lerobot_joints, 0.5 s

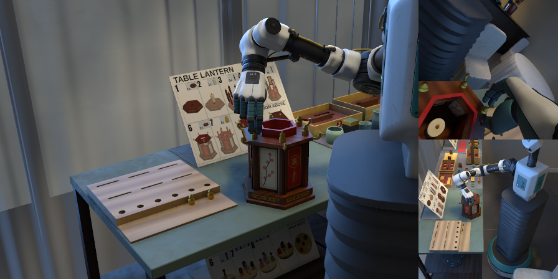R joints 12 56 118 102 -97 -62, 354 -288 206, 4 6 -100, -14 99 6, 22, tips 15 28 124, 24 65 125, 6 66 125, -10 40 65, -22 40 57. Torso joints 442. Base. Camera 96 826 611, 30 -88 -36, -95 -31 -5
{"j1.pos": 11.7, "j2.pos": 56.2, "j3.pos": 118.1, "j4.pos": 101.8, "j5.pos": -97.1, "j6.pos": -61.9, "grip.pos": 23, "thumb_x.pos": 15.2, "thumb_y.pos": 28.3, "thumb_z.pos": 124.1, "index_x.pos": 23.8, "index_y.pos": 65.3, "index_z.pos": 125.3, "middle_x.pos": 6.0, "middle_y.pos": 65.8, "middle_z.pos": 125.1, "ring_x.pos": -9.8, "ring_y.pos": 39.9, "ring_z.pos": 65.1, "little_x.pos": -22.0, "little_y.pos": 40.5, "little_z.pos": 57.2, "t1.pos": 442.4, "forward.pos": 0.0, "left.pos": 0.0, "turn_left.pos": 0.0}

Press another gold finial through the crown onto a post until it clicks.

{"j1.pos": 28.2, "j2.pos": 46.9, "j3.pos": 112.5, "j4.pos": 94.8, "j5.pos": -105.5, "j6.pos": -62.3, "grip.pos": 24, "thumb_x.pos": 15.4, "thumb_y.pos": 28.1, "thumb_z.pos": 124.2, "index_x.pos": 24.0, "index_y.pos": 65.3, "index_z.pos": 125.7, "middle_x.pos": 6.0, "middle_y.pos": 65.6, "middle_z.pos": 125.1, "ring_x.pos": -9.8, "ring_y.pos": 40.0, "ring_z.pos": 65.8, "little_x.pos": -21.0, "little_y.pos": 39.5, "little_z.pos": 59.2, "t1.pos": 442.4, "forward.pos": 0.2, "left.pos": 0.0, "turn_left.pos": 0.0}
